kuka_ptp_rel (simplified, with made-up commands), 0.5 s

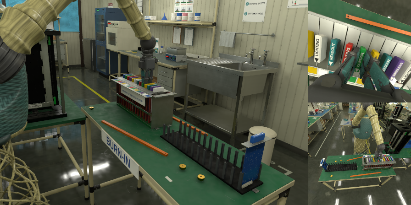R joints 135 -7 9 90 -2 -44 23, 811 -72 202, 0 0 -100, -17 -99 0, 12. Torso joints 671. Base. Camera -84 -1080 538, 65 69 -32, 73 -68 4

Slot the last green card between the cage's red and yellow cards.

PTP_REL {A1 0.59, A2 0.08, A3 0.02, A4 0.28, A5 0.01, A6 -0.17, A7 -0.04}
GRIP(27.5)
